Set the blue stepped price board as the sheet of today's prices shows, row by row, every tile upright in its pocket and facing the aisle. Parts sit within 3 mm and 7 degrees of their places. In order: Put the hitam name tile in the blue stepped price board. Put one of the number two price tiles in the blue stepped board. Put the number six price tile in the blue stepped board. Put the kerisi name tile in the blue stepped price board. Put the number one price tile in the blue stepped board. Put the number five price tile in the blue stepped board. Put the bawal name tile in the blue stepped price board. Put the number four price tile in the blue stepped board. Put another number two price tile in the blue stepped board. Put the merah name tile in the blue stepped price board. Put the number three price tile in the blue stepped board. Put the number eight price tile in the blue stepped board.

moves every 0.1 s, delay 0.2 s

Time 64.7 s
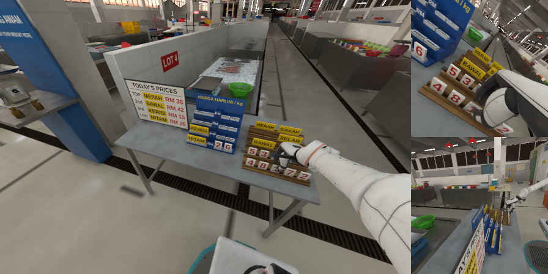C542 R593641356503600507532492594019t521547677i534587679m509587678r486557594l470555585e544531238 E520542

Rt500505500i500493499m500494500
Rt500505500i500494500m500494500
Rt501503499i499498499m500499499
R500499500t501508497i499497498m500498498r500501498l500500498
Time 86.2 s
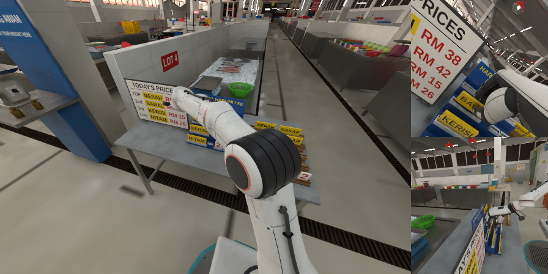C542 R494612429518595527530469590004t522554676i534579678m509579678r485561579l469559572e524546288 E520542

R502500501
hold
R501499500
hold
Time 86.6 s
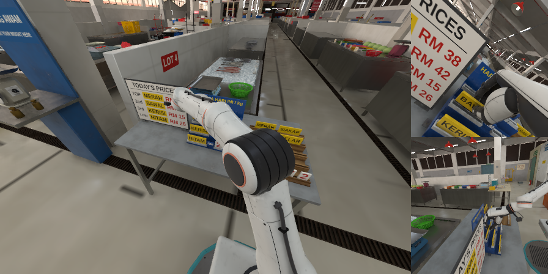C542 R494613432518594528530468590004t522554676i534579678m509579678r485561579l469559572e523548291 E520542

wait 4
R501498498
hold
R501498498
hold
hold
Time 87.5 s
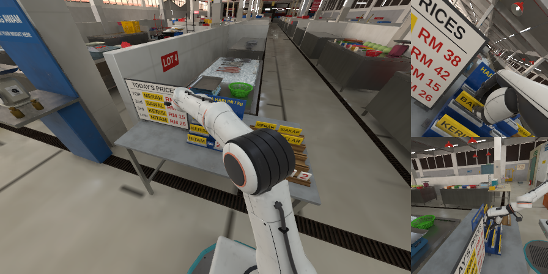C542 R495613432518594528530468590004t522554676i534579678m509579678r485561579l469559572e524547291 E520542

R501499499499499499500
R501501500498499498500
R501503501498499498500
R500503500
R501502499
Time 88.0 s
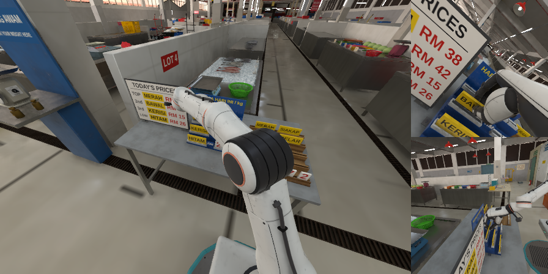C542 R495614432519595526528469591004t522554676i534579678m509579678r485561579l469559572e523548291 E520542

R501503498
R501503499
R500503499
R499502499
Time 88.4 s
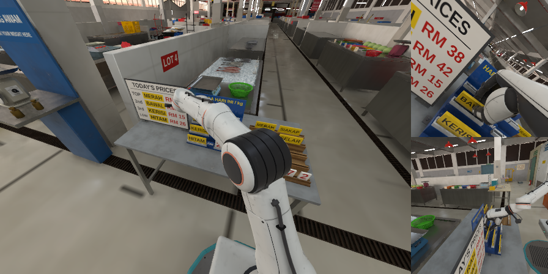C542 R495616432520595526528469591004t522554676i534579678m509579678r485561579l469559572e523548292 E520542

R497500499
R498500499501500501500
R502501499502499504500
R504502498502498506500
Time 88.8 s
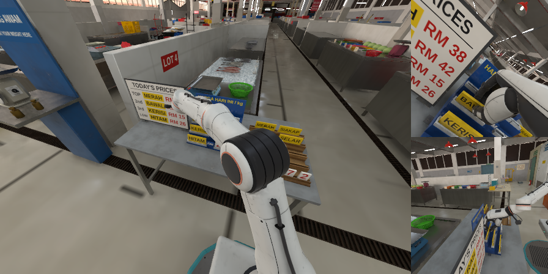C542 R494617432520595526528469591004t522554676i534579678m509579678r485561579l469559572e523549292 E520542

R504502498501499505500
R503502500501499503500t501511497i498494498
R502502502
R502501503500500500500
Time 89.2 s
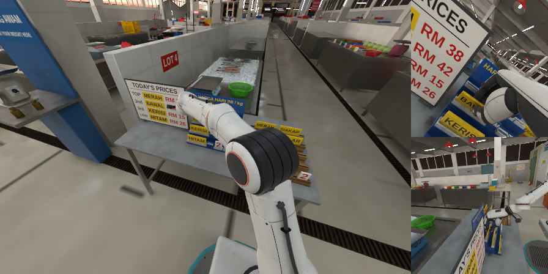C542 R495618433513595528528469591004t521554676i534579678m509579678r485561579l469559572e525547291 E520542

R502501503
R503502503
R503501503
R502502502
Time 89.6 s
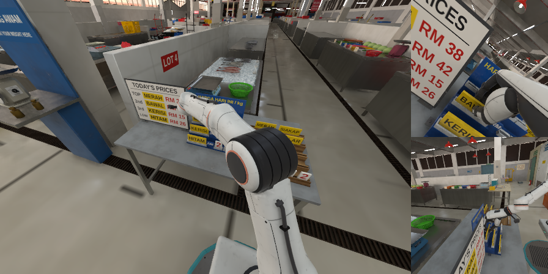C542 R496619434513595528528469591004t521554676i533579678m509579678r485561579l469559572e525548292 E520542

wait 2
R501501500t500506499i500497499m500497499
R502500500t500499500i500499500m500500499
Ri500501500m500501500
Rt500499500i500502500m500502500
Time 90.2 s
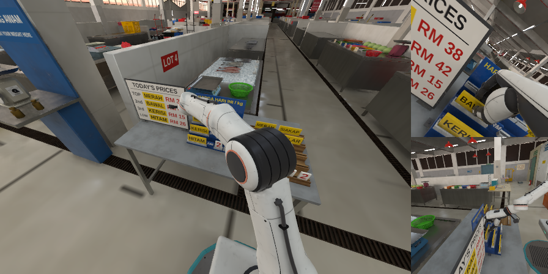C542 R496619435513595528528469591005t521554677i533580678m509579678r485561579l469559572e525548293 E520542

Rt500499500i500503500m500504501
R501499500t500498499i500503500m500505500
R501493498t500497499i500503500m500507500
R501486495t500497499m500509501
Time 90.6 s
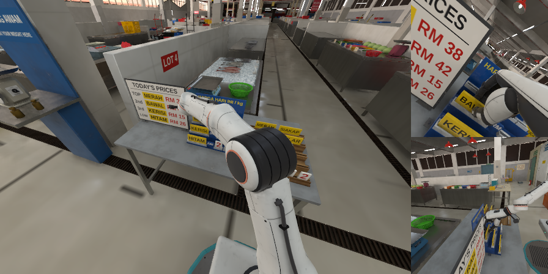C542 R496620435513595529528469591009t521551677i533582678m509579677r485561579l469559572e525548292 E520542

R503482489t500498500i500501500r500500501l500500501
R508483483499501500500m500501500r500500504l500499502
R520489475498501501500m500498500r501496508l501497507
R530497467497500501500t500498500i500502500m499500500r501498505l500498505
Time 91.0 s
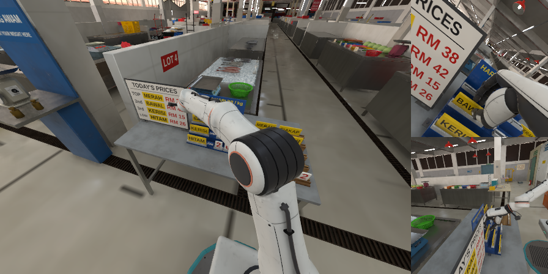C542 R497614432513595529528469591017t521548676i533585678m509587678r485561580l468559573e526546290 E520542

R536504463496500502500m500501500r500496506l501498507
R539508463496500502500r500498505l501499506
R539509464496501502500i501501500l502498504
R540510463496501501500r500500503l501500502
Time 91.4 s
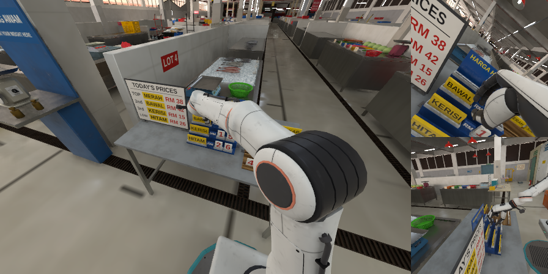C542 R509614418511596525529473592020t521546676i533586678m509587678r486557588l469556581e533538278 E520542

R539509464495501501500r500501502l501500501
R540510464495501501500r500501502
R539509464496500501500
R540510463496500501500
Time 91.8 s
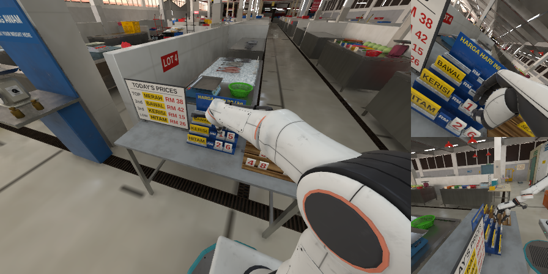C542 R526619402509598520530478593020t521546676i534587678m509587678r486557593l470555584e541533264 E520542

R539509464496501501500
R539510464495501502500
R540510464495501502500
R539510465496501501500
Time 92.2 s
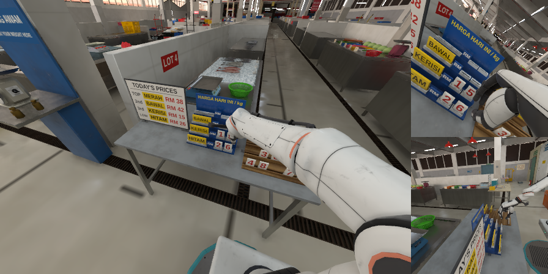C542 R543624386507599515531484594020t521546676i534587678m509587678r486557593l470555584e546531249 E520542

R536510467496501500500
R532509471497501500500
R522511480497500500500
R513512488498500500500
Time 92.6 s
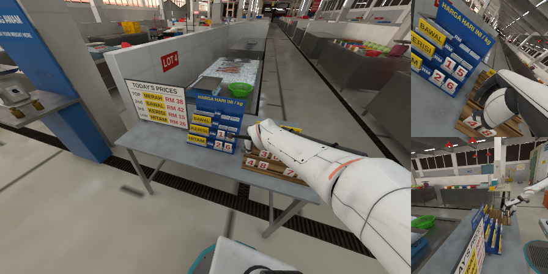C542 R558629371504599510532489594020t521546676i534587678m509587678r486557593l470555584e547531237 E520542

R505511495
R502508498
R501505500
hold
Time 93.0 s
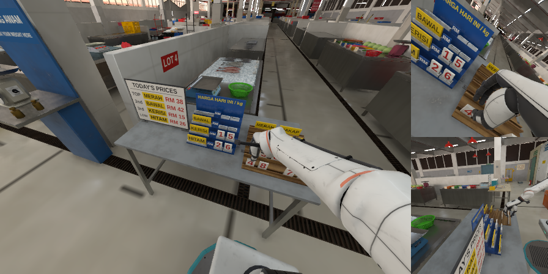C542 R563634366504600508532491594020t521546676i534587678m509587678r486557593l470555584e546531234 E520542

hold
hold
R500500499
hold
hold
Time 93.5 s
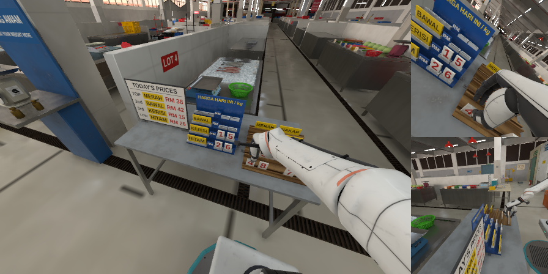C542 R563634367504600508532491594020t521546676i534587678m509587678r486557593l470555584e546531235 E520542

hold
hold
hold
R501500501
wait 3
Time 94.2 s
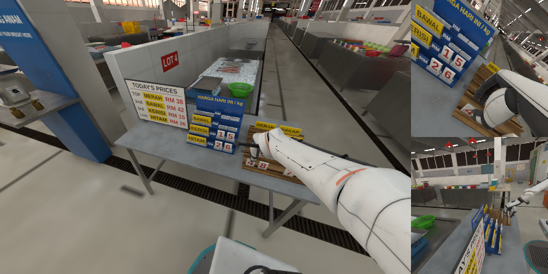C542 R563635367504600508532491594020t521546676i534587678m509587678r486557593l470555584e546531235 E520542

R500504499
R500509500500500501500
R500516500499500501500
R501519500t501501500i500497500m500497500
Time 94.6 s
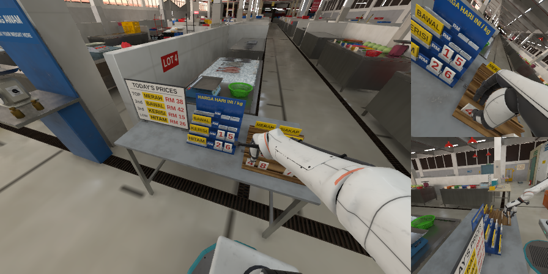C542 R563636367504600508532491594020t521546676i534587678m509587678r486557593l470555584e546531236 E520542

R500516500t501504500i500495500m500495500
R500510499i500495500m500495500
R500504499i500495500m500495500
Rt500503500i500495500m500495500
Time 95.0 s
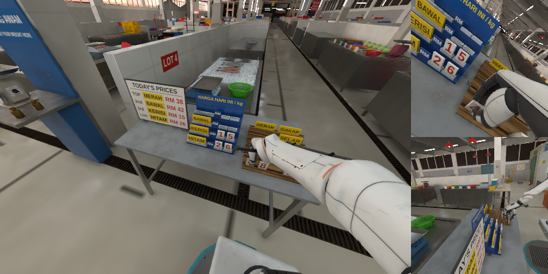C542 R563643367503600507532492594014t521548676i534583678m509584678r486557593l470555584e547531240 E520542

Ri500495500m500495500
Rt500503501i500494500m500495500
R501499500t500499500i499499500m500495500
R501497500t500504499i499498499m500499499
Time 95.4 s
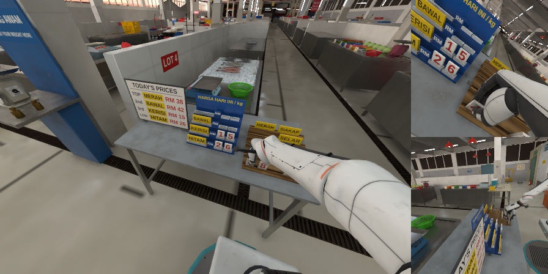C542 R563644367503600507532492594006t522551676i534578678m509578678r486557593l470555584e547531241 E520542

R501491499t501510497i499497498m499498498r500501496l500501497
R500483500t501514495i499495497m499497497r500500496l501500496
R497473504501500500500t501512496i499495498r500500496l501501496
R492466510t501512496i498493498m500494497r500500496l501501496
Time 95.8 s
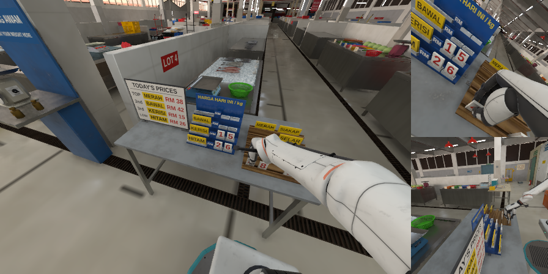C542 R563641367503600507532492594004t522552676i534577678m509577678r486558591l470556583e547531240 E520542

R484465520502500499500t501511497r500500496
R477469529504500498500r499501496l500501497
R473475535505500498500r499501496l500501497
R471479537505500499500
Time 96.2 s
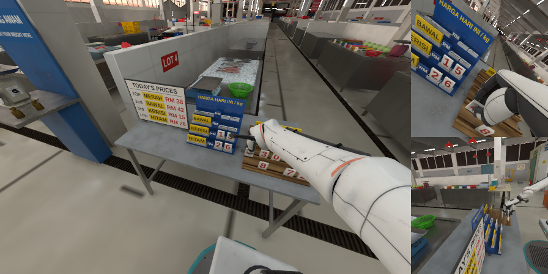C542 R558627374505599510532489594004t521552676i533577678m509577677r486557586l470557578e547531238 E520542

R470482538505500499500i499494498r500501496l500501497
R470483538506499498500
R470482538507499498500
R471483537507500499500r500502498l500501498
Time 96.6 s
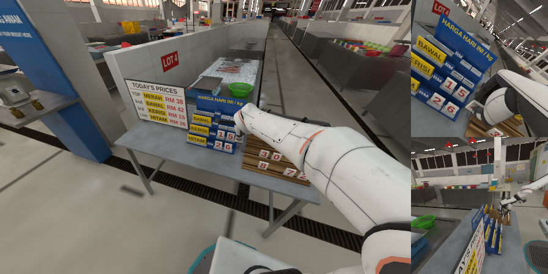C542 R546618391507598517532482593004t521552676i534577678m509577677r486558582l469558574e547530248 E520542

R471484539506500499500
R474489538506500499500
R481496533505499499500
R488503526504499499500
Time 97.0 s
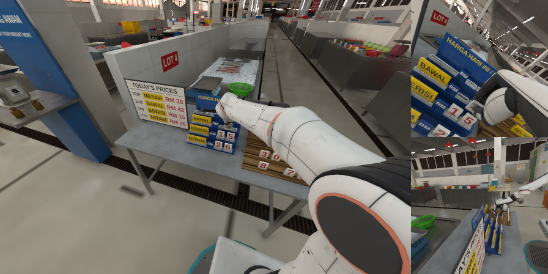C542 R533611409510596524532474591004t521552676i534576678m509577677r486560579l469559572e543532262 E520542

R496506517503500500500
R500506508
R502504503
R502502500
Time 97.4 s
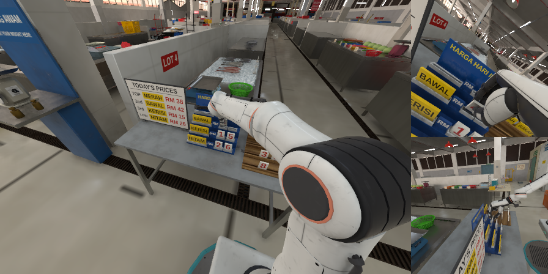C542 R528613419511595528531470590004t521552676i534576678m509577677r486560579l469559572e540535272 E520542

R502501499501500500500
hold
hold
hold
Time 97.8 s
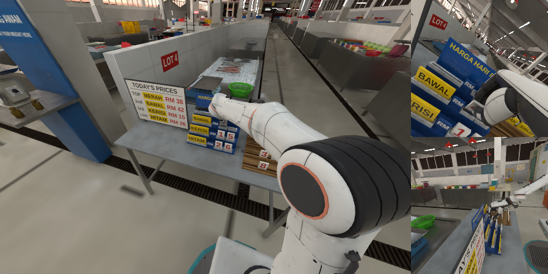C542 R529614420511595529531469590004t521552676i534576678m509577677r486560579l469559572e540536273 E520542

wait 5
R501500498
R501502498501501501500
R501503499501501502500
R500503499
R501504499
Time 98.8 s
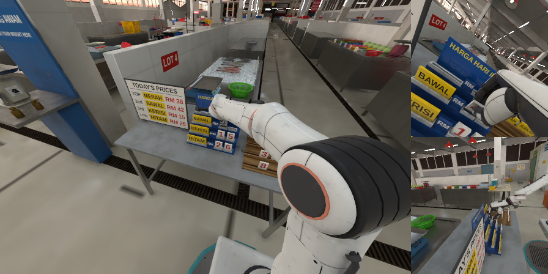C542 R529615420511595530532468589004t521552676i534576678m509577677r486560579l469559572e540536273 E520542

R500504498
R501504499
R501503500
R502503501
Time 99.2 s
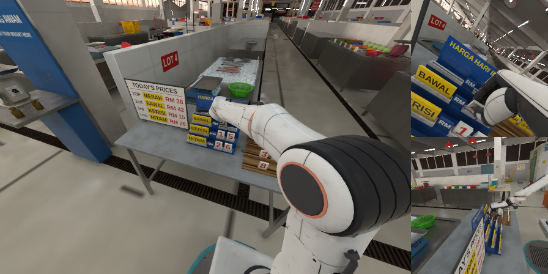C542 R529617420510595530532469589004t521552676i534576678m509577677r486560579l469559572e540536273 E520542

R502501502
R502501503
R502502503
R502502503
